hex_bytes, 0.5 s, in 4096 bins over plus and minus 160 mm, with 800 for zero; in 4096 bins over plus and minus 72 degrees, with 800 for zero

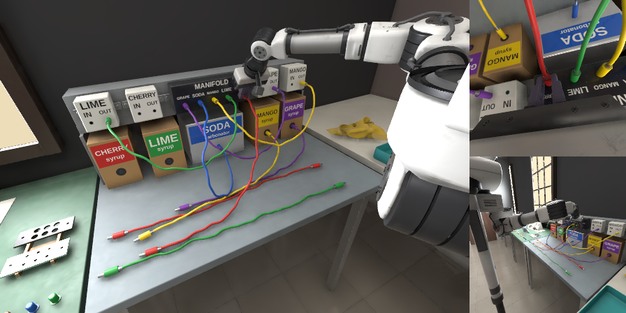R 20 236 795, -26 77 58, -91 0 -41, 14. Base. Camera 499, -3 54 84, 100 5 0

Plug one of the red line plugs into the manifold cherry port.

7C6800832800800800FF0800800800
